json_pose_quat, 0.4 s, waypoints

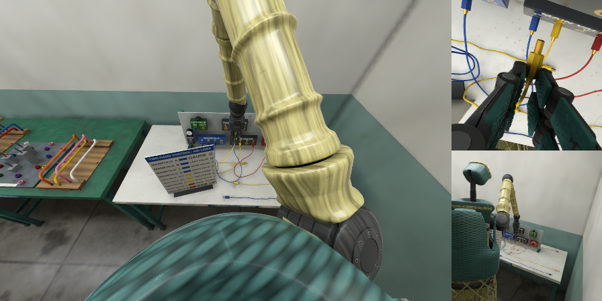R 611 -447 249, 6 -4 -100, -58 -81 0, 14. Base. Head -34 49. Camera 114 -44 873, 54 -36 -76, -56 -83 0
{"arm": {"position": [0.611, -0.447, 0.249], "rotation": [0.011, 0.951, -0.307, 0.036], "gripper": 0.014}, "base": [0.000, 0.000, 0.000], "head": [-0.591, 0.863]}

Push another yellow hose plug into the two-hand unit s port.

{"arm": {"position": [0.640, -0.460, 0.248], "rotation": [0.011, 0.947, -0.319, 0.035], "gripper": 0.000}, "head": [-0.589, 0.863]}
